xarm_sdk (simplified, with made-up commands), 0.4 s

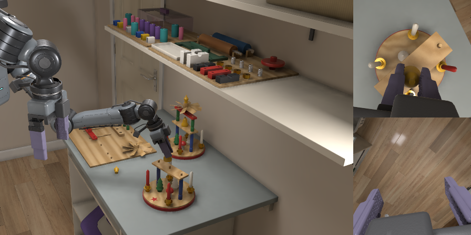R 541 -374 582, 0 0 -100, 0 -100 0, 94. L 663 315 212, 43 5 -90, 10 -100 -1, 24. Base. Camera 1002 -1143 1043, -19 89 -41, 97 22 4
right.set_servo_cartesian([540.5, -374.2, 582.3, 179.9, 0.0, 0.0])
right.set_gripper_position(850)
left.set_servo_cartesian([663.3, 314.8, 211.6, -179.5, -25.5, 5.4])
left.set_gripper_position(217)
base.move(0.0, 0.0, 0.0)

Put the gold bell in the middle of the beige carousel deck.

right.set_servo_cartesian([540.1, -374.0, 582.2, 180.0, 0.0, 0.0])
left.set_servo_cartesian([675.7, 307.0, 205.7, -179.9, -25.5, 5.4])
left.set_gripper_position(173)
base.move(0.2, 0.0, 0.0)
